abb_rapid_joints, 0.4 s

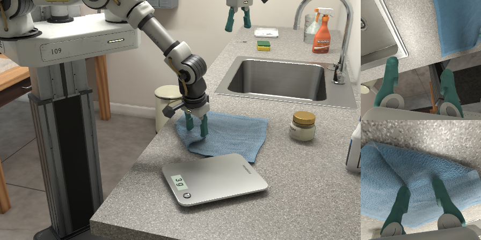R joints -38 78 -9 55 28 48 100, 488 148 36, -8 19 -98, -99 -14 5, 38. L joints 33 19 -3 107 1 54 -36, 386 407 280, 0 0 -100, 0 -100 0, 72. Torso joints 845. Camera 1234 -520 538, -70 57 -43, 63 78 0
T_ROB_R: MoveAbsJ [-37.8,77.7,-9.1,54.8,28.0,48.0,99.6], vmax, fine, tool0;
T_ROB_R: g_MoveTo 38.0;
T_ROB_L: MoveAbsJ [32.6,19.0,-2.7,106.5,1.1,54.4,-35.8], vmax, fine, tool0;
T_ROB_L: g_MoveTo 72.0;
Set_torso [845.0];

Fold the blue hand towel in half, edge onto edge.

T_ROB_R: MoveAbsJ [-37.1,81.8,-9.3,48.7,27.5,50.0,100.0], vmax, fine, tool0;
T_ROB_L: MoveAbsJ [32.6,19.0,-2.7,106.6,1.1,54.4,-35.8], vmax, fine, tool0;
